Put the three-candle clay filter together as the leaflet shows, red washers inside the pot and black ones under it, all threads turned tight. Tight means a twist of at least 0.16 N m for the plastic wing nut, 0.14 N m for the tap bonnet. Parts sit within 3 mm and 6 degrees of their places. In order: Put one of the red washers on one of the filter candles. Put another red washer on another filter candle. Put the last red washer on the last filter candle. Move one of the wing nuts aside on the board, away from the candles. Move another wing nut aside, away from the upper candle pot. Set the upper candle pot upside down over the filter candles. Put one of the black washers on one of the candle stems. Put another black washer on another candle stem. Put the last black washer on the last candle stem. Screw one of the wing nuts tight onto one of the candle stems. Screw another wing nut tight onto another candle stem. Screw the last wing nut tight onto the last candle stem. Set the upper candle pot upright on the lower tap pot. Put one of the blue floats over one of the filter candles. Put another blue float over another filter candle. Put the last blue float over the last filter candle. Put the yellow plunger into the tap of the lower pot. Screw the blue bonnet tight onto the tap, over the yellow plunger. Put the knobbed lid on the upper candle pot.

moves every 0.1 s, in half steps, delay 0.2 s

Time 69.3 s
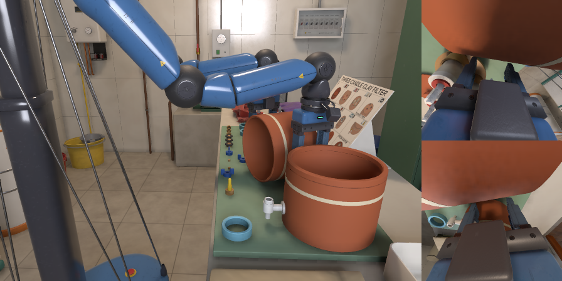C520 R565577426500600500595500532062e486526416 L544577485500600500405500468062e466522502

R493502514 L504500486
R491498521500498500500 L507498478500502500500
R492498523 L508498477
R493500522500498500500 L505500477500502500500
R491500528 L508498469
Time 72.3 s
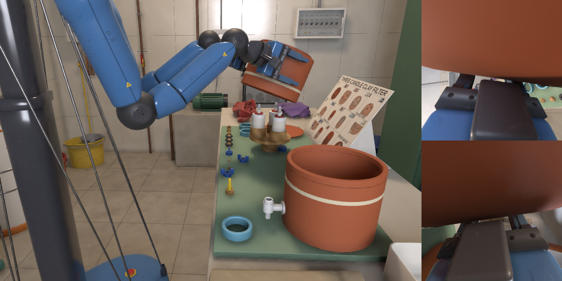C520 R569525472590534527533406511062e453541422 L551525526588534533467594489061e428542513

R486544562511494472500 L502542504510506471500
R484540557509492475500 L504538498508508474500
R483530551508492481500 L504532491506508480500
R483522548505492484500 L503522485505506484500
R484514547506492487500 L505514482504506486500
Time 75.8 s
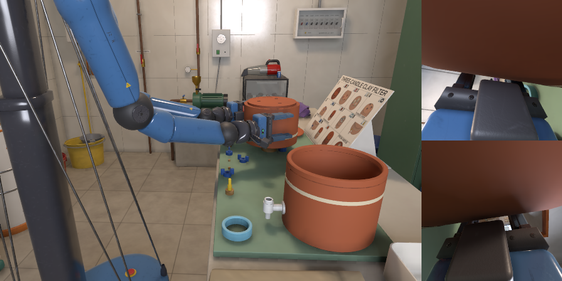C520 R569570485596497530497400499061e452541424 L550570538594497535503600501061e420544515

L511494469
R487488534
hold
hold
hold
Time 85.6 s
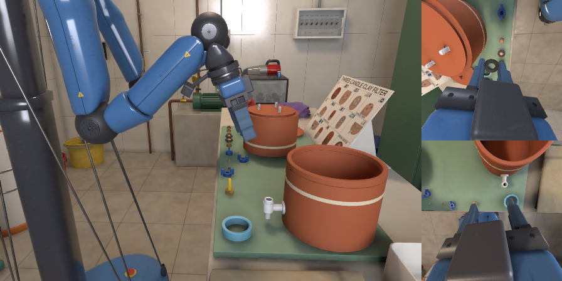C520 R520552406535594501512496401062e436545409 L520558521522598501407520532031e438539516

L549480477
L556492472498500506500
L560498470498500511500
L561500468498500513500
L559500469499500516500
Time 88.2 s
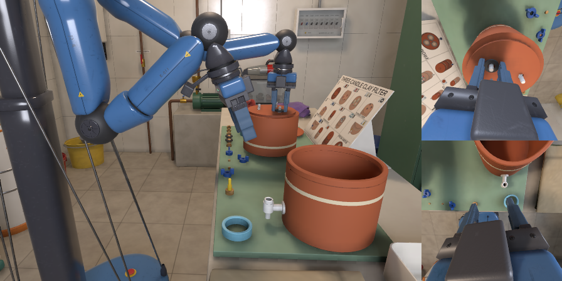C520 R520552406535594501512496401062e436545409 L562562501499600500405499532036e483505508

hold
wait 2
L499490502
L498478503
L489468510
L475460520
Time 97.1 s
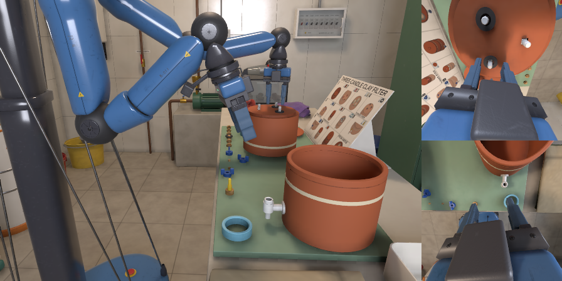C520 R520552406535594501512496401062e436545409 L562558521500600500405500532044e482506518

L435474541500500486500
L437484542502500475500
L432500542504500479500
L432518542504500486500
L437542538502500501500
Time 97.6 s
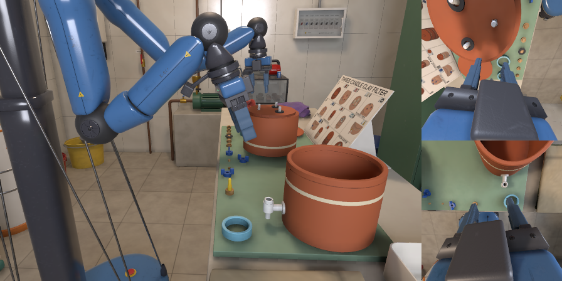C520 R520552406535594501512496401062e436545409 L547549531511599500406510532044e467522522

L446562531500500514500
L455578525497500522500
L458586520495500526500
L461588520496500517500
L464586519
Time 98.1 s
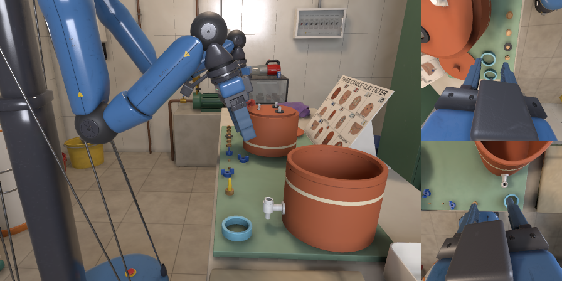C520 R520552406535594501512496401062e436545409 L530562540508600501406507533044e453532524

L467580517
L474570514
L485552509
L492532504
L496516502
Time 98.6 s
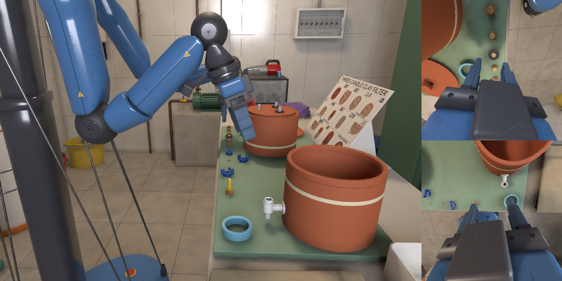C520 R520552406535594501512496401062e436545409 L521586545500600499405500533044e445536525

hold
hold
hold
hold
L503512499
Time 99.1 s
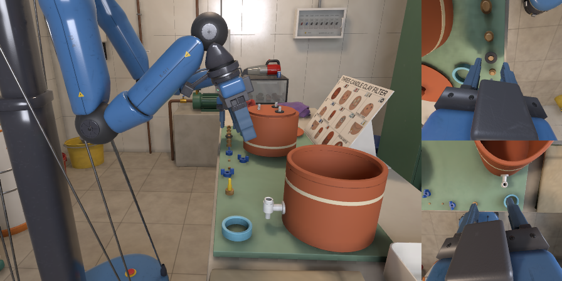C520 R520552406535594501512496401062e436545409 L520590546500600499405500532044e443537524

L503524499502498501500
L502534501
L502538501
L502532501
L500518500
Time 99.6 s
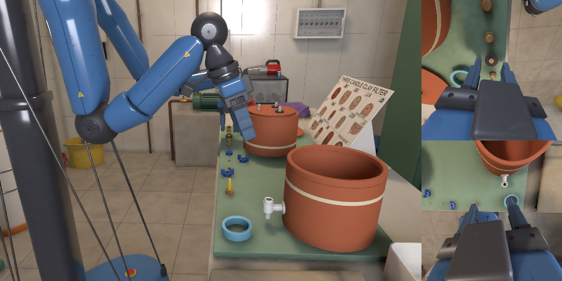C520 R520552406535594501512496401062e436545409 L520595546500600500405500532044e444537524

L500508500
hold
hold
L500498500500500500485
hold
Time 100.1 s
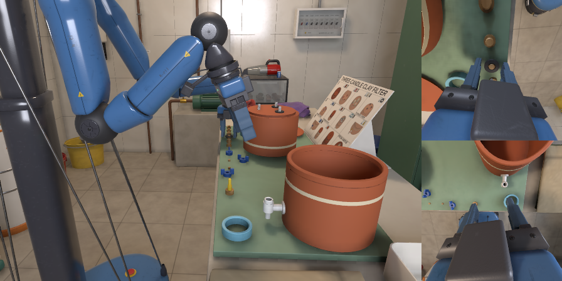C520 R520552406535594501512496401062e436545409 L521600546500600500405500532044e444537524

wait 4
L500500500500500500497
L500500500500500500496
L500498500
L498488499
L498474499
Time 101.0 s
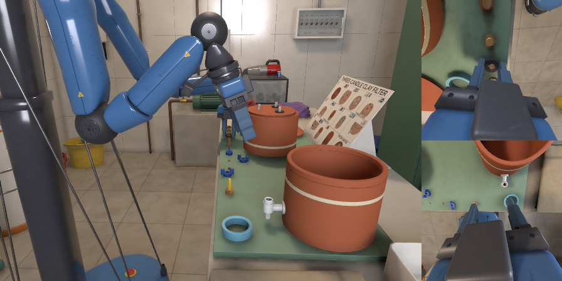C520 R520552406535594501512496401062e436545409 L521600546500600500405500532031e444537524

L503454495
L507434490
L512418482
L518408476
L522404474499500497500
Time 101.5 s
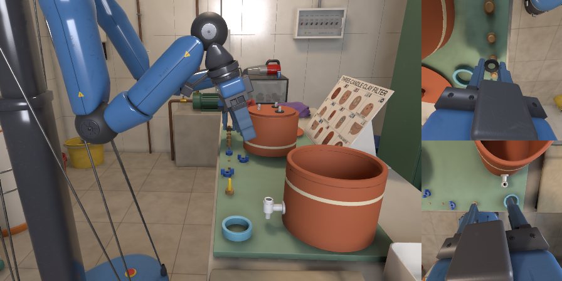C520 R520552406535594501512496401062e436545409 L521590545500600500405500532031e444537524

L522404474500500493500
L525406473502500482500
L528412468505500474500
L535426458504500476500
L542444446499500483500
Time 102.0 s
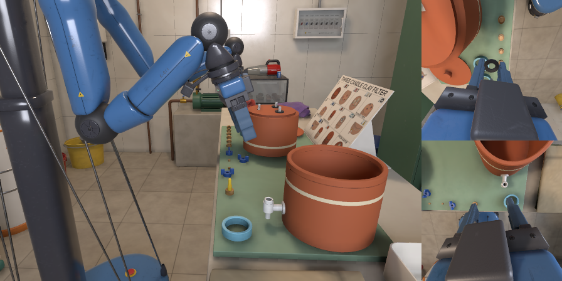C520 R520552406535594501512496401062e436545409 L527564538508600501405507532031e450534523

L551468433496500495500
L554488425496500507500
L548502426497500512500
L539510437497500515500
L526512457497500515500
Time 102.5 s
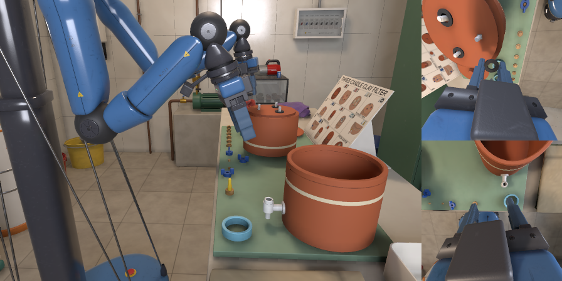C520 R520552406535594501512496401062e436545409 L539551522517599501406516531030e458529517

L513512477500500512500
hold
hold
hold
L500500500
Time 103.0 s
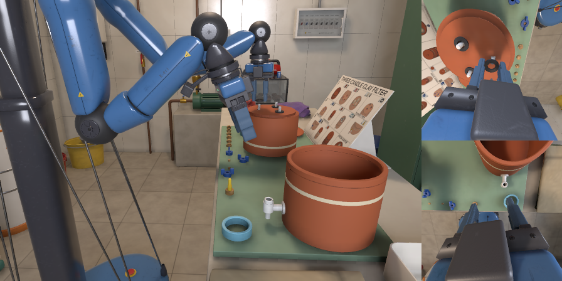C520 R520552406535594501512496401062e436545409 L546554511505600500405505531030e467522513

hold
hold
L498506499499502504500
L497514501500502507500
L497524501500500507500
L498532499498500506514
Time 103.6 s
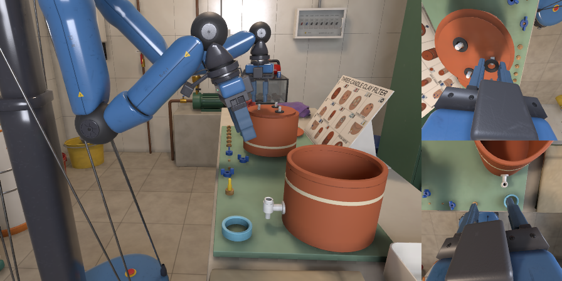C520 R520552406535594501512496401062e436545409 L546555511504600500405503532030e468522513

L498528499499500504500
L497520501
L498510499
hold
L500500500
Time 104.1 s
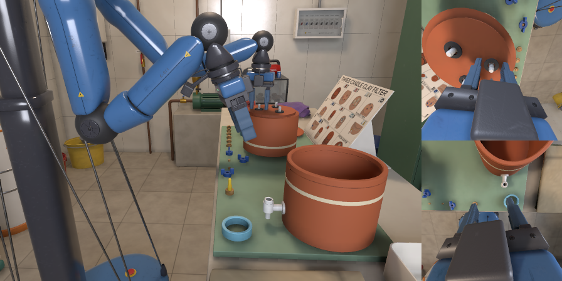C520 R520552406535594501512496401062e436545409 L545562511499600500405499532044e468522513

hold
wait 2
L500488500
L498478499500500500504
L495472490499494494500
L492470480499486490500
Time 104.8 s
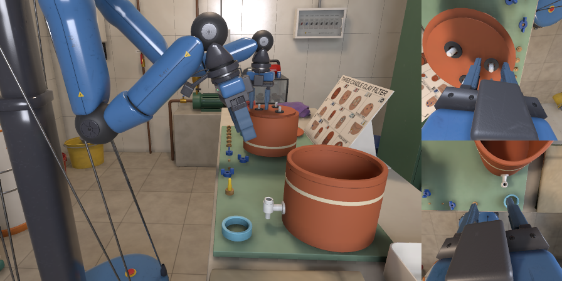C520 R520552406535594501512496401062e436545409 L545560511500600500405500532044e468522513

L483478467498480489500
L476488456496474488500
L472494451495468490500
L472498448496466492500
L472500448494466494500
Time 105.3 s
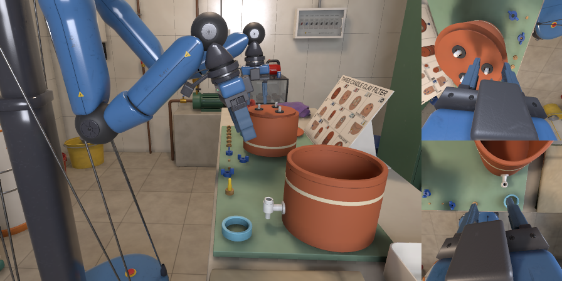C520 R520552406535594501512496401062e436545409 L541555503510600499401510514048e463526510

L472500448492466495500
L470500447491466496500
L471504450491466499500
L474512459493466503500
L479522470496466509500
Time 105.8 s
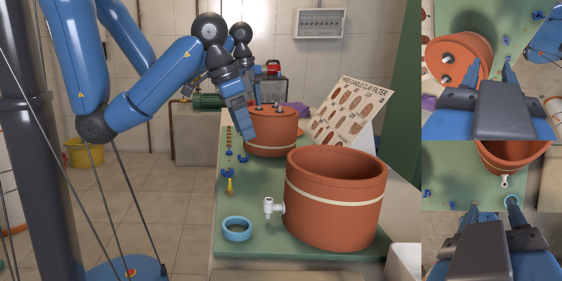C520 R520552406535594501512496401062e436545409 L533555488516599496403515480048e454532505

L484534480497468515500
L491542492501470517500
L494548498502472518500
L496550499502470516500
L497554501502468508500
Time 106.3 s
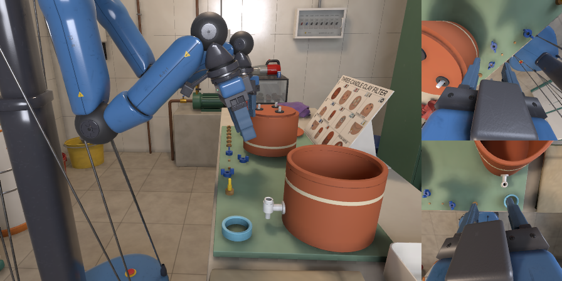C520 R520552406535594501512496401062e436545409 L529564482505600499413504451048e452532503

L497558501501466503500
L497560501500466500500
L500560500498466499500
L500558500498470499500
L500554500500476500500
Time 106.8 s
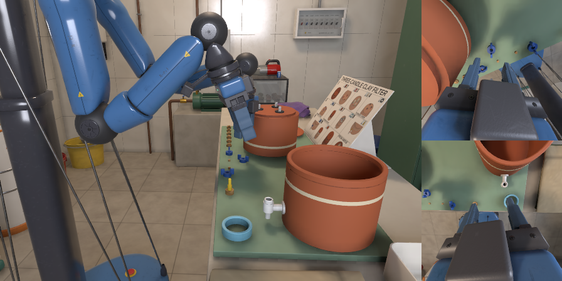C520 R520552406535594501512496401062e436545409 L528580482500600500433499426048e452532503

L500542500501484498500
L500526500501492498500
L497512501500496500500
L500502500
hold
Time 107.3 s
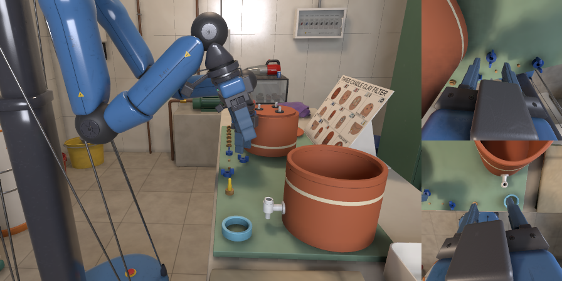C520 R520552406535594501512496401062e436545409 L528591482500600500447500415048e451533503

hold
L500512500
L500526500
L500536500
L502538501
L502530501
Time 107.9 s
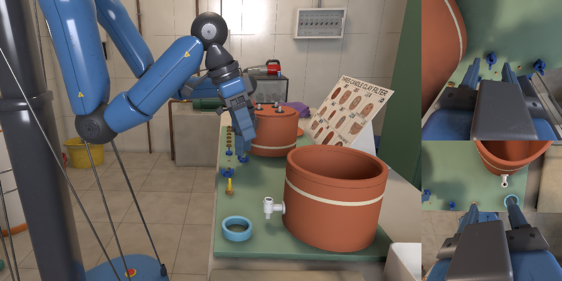C520 R520552406535594501512496401062e436545409 L528595482500600500447500415048e451533503

L500518500
L500508500
hold
hold
L498498499500500500472
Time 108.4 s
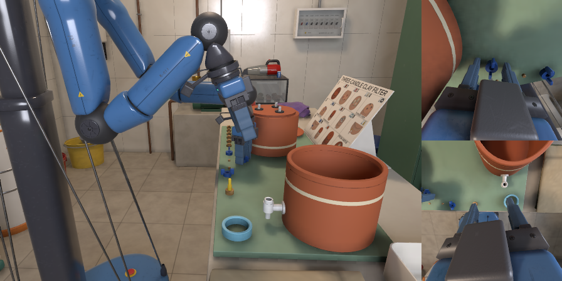C520 R520552406535594501512496401062e436545409 L529602482500600500447500415048e452533503

hold
L500500500
hold
hold
hold
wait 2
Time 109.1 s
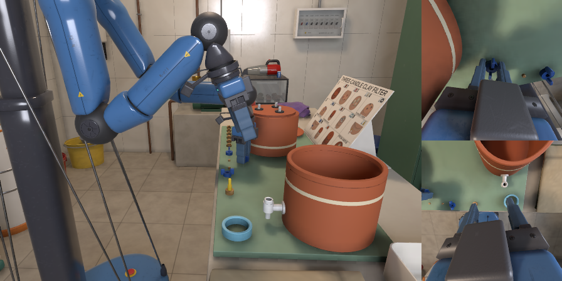C520 R520552406535594501512496401062e436545409 L529602482500600500447500415026e452533503

L500498500500500500493
L500488500500500500504
L501476498
L504460493500494500500
L510444485500488500500
L519434474500480500500
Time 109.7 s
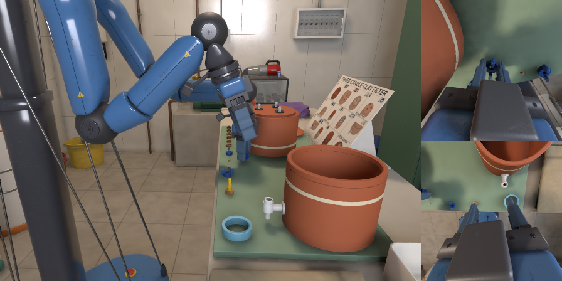C520 R520552406535594501512496401062e436545409 L529598482500600500447500415025e452533503

L527428465502472501500
L531428460502468501500
L533428457500466500500
L535428458500464500500
L533426457500464500500
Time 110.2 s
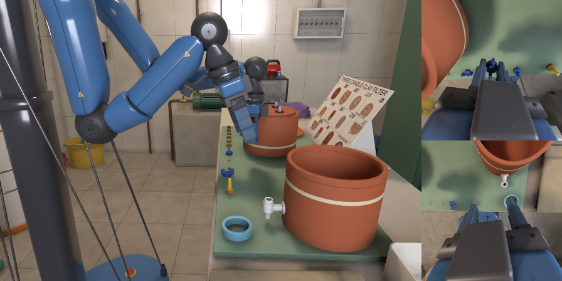C520 R520552406535594501512496401062e436545409 L535579473500600500469500405025e458528498

L533426457500464500500
L535428458500466500500
L539432463498466499500
L543442475498466499500
L546458499500466500500
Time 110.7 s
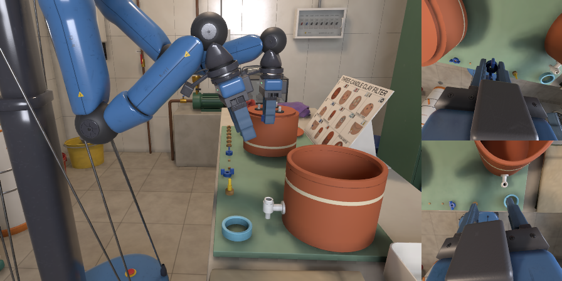C520 R520552406535594501512496401062e436545409 L545559462500600501503501400025e471515490

L548474525500464500500
L540488552498464499500
L531496573498466499500
L521498585500466500500
L513498590500464500500
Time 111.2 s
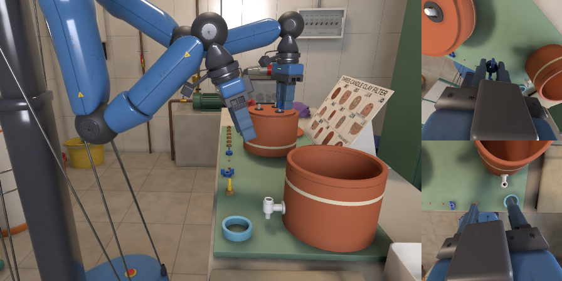C520 R520552406535594501512496401062e436545409 L557551468500600500537500407025e481502490

L510500590500464500500
L510500588500466500500
L508506579502470501500
L507512567502476501500
L505512544501484498500
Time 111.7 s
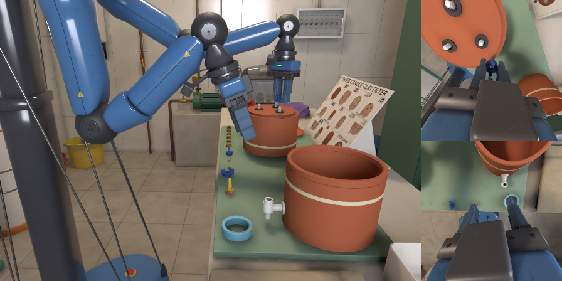C520 R520552406535594501512496401062e436545409 L561551492500600499566499425025e483504503

L502512523501484498500
L500506507500452500500
L500500500500416500500
L500498500500400500500
L500500500500398500500
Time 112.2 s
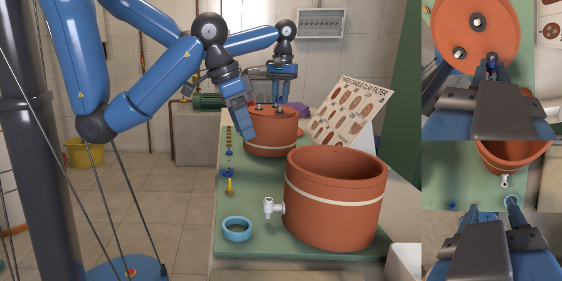C520 R520552406535594501512496401062e436545409 L562554501500600500588500452025e483505508

L500500500500398500500
L500500500500398500500
L500498500500396500500
L500498500500396500500
L498500499500398500500
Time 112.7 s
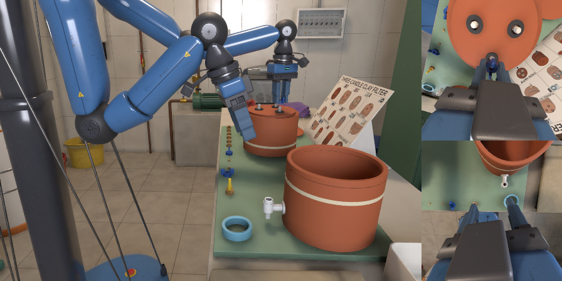C520 R520552406535594501512496401062e436545409 L562554501500600500589500546025e483505508

L498500499500406500500
L500500500500440500500
hold
hold
hold
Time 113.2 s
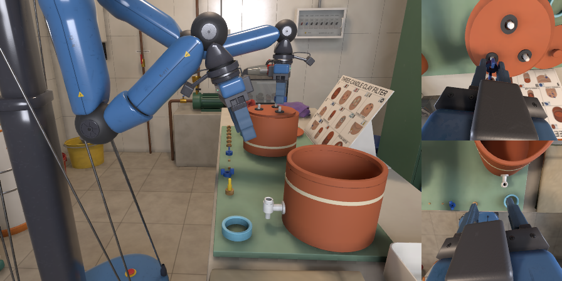C520 R520552406535594501512496401062e436545409 L562554500500600500532500595025e483505508

L497504501500500500500
L497510501
L497516501
L500518500500498500500
L500514500
L500508500
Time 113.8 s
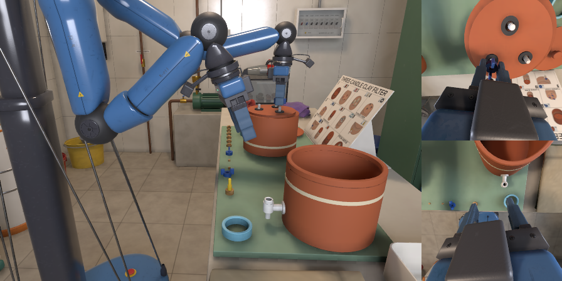C520 R520552406535594501512496401062e436545409 L562556501500600500532500595025e482505508

hold
hold
hold
L498500499
hold
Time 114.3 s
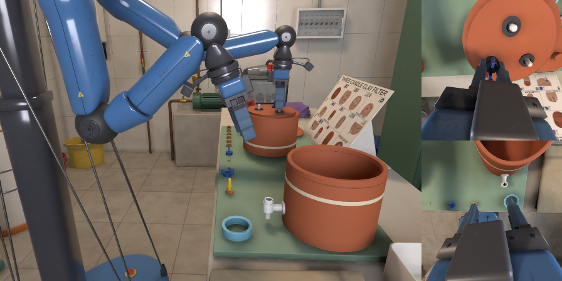C520 R520552406535594501512496401062e436545409 L562558501500600500531500595025e482506508

hold
L498506499
L498512499500508500500
L498510499500546500500
L498506499500588500500
L498506499500606500500
L498506499500610500500
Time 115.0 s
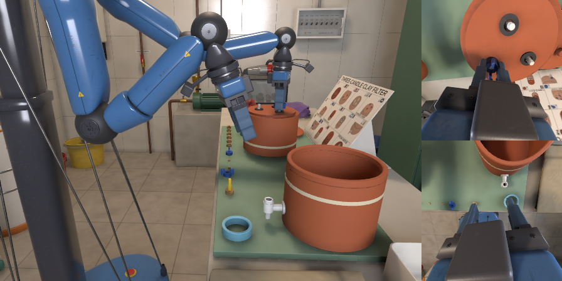C520 R520552406535594501512496401062e436545409 L562559501500600500545500589025e482506508

L498506499499610502500
L498506499501610503500
L498506499500610500500
L497506501500610500500
L497506501499610502500
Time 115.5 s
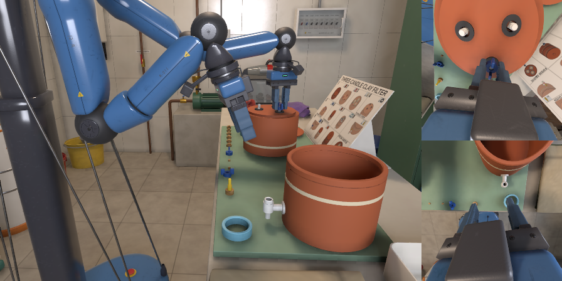C520 R520552406535594501512496401062e436545409 L562559501500600500600500507025e482506508

L498506499501610503500
L497506498502610501500
L496506499500610500500
L497504501499610502500
L498504499501610503500
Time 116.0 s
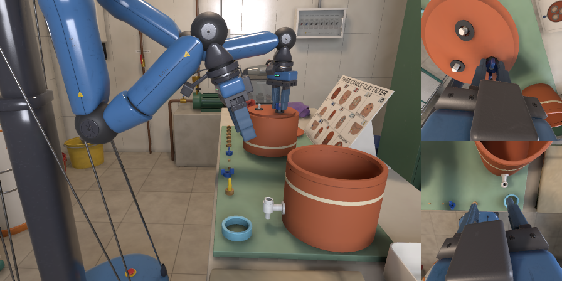C520 R520552406535594501512496401062e436545409 L562559501501600500557500418025e482506508

L498504499500610500500
L496504499500610500500
L497504501500610500500
L497504501501608503500
L497504501501608503500
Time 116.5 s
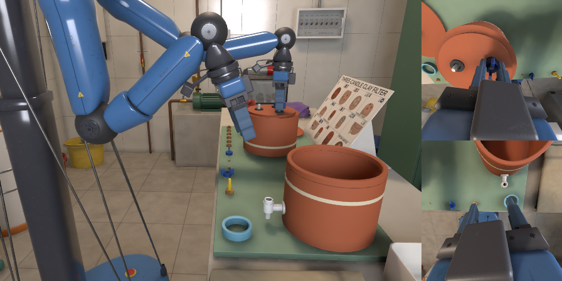C520 R520552406535594501512496401062e436545409 L562559500501600500457500410025e482506508

L497504501500610500500
L497504501500610500500
L497504501499610502500
L497504501499610502500
L497504501500610500500
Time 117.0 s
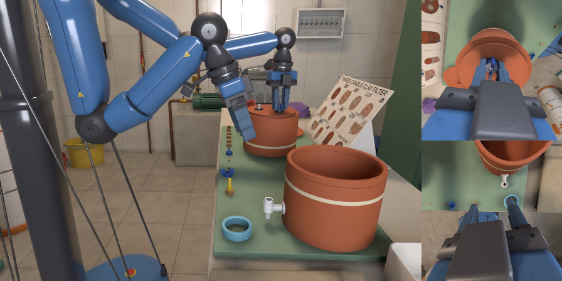C520 R520552406535594501512496401062e436545409 L562560500501600500400501491025e482506508

L497504501502610501500
L497504501502608501500
L497504501500608500500
L497502501500602500523
L497502501499564502500
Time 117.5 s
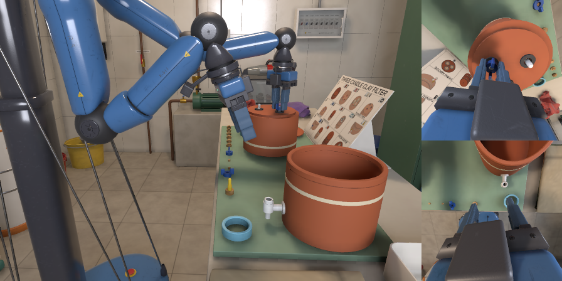C520 R520552406535594501512496401062e436545409 L562560500500600500442500581025e482506508

L498500499499524502500
L500496500500504500500
hold
hold
hold
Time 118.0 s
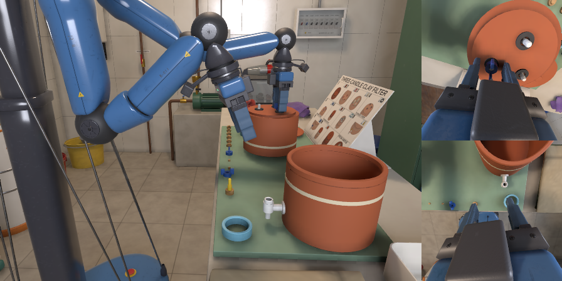C520 R520552406535594501512496401062e436545409 L562560500500600500488500599048e482506508

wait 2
L500500500500454500500
L500500500500408500500
L500498500500392500500
L500498500500392500500
L500500500500392500500
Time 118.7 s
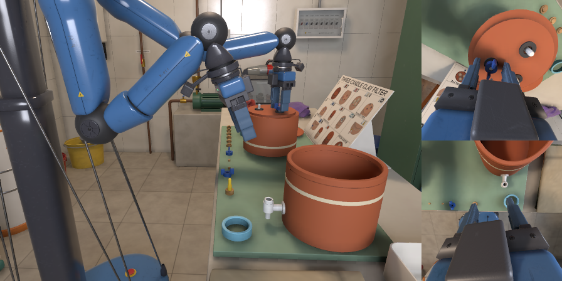C520 R520552406535594501512496401062e436545409 L562560500500600500455500589048e482506508

L500500500500392500500
L500500500500392500500
L498500499500392500500
L497500501500392500500
L499500502499392502500
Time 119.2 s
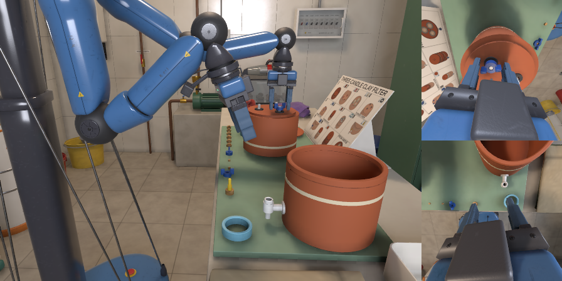C520 R520552406535594501512496401062e436545409 L562560500500600500400500505048e482506508

L500500500499392502500
L500498500500392500500
L500498500500390500500
L500500500500392500500
L500500500500392500500
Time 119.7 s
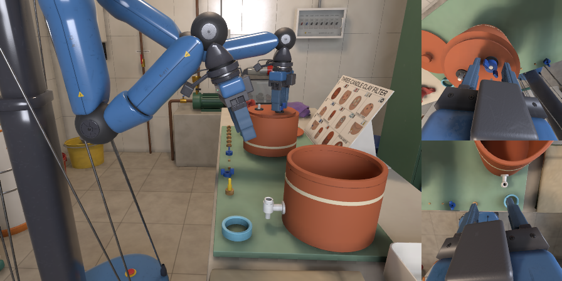C520 R520552406535594501512496401062e436545409 L562560501500600500445500417048e482506508

L498500499500392500500
L498500499500392500500
L500500500500392500500
L500498500500392500500
L500498500500392500500
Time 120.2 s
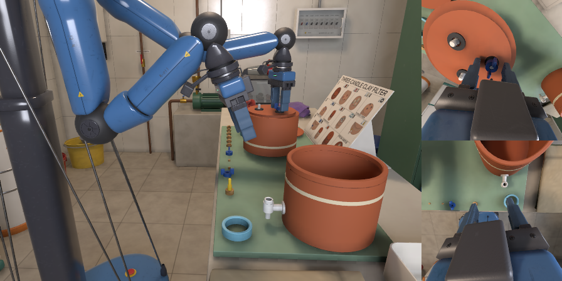C520 R520552406535594501512496401062e436545409 L562560500501600500545500411048e482506508

L500500500500392500500
L500500500500392500500
L500498500500392500500
L500498500498392499500
L499500502500390500500
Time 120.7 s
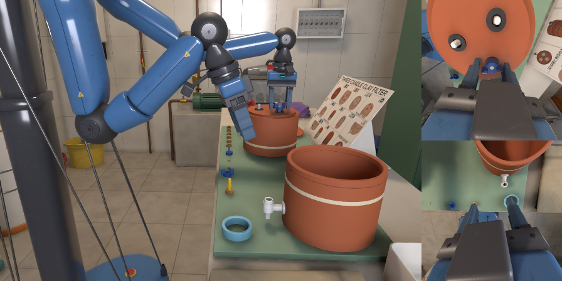C520 R520552406535594501512496401062e436545409 L562560500500600501600500494048e482506507

L499500502500392500500
L500498500500392500500
L498500499500400500500
L500498500500438500500
hold
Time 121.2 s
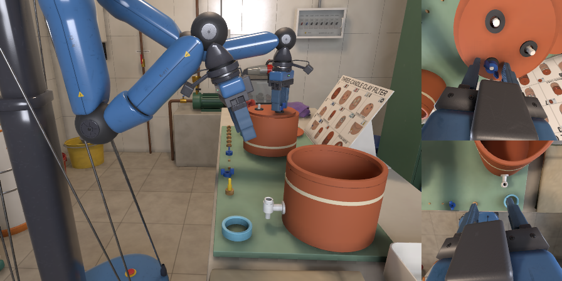C520 R520552406535594501512496401062e436545409 L562560501500600500556500583048e482506508

L500500500
L498500499500500500472
hold
hold
L500500500
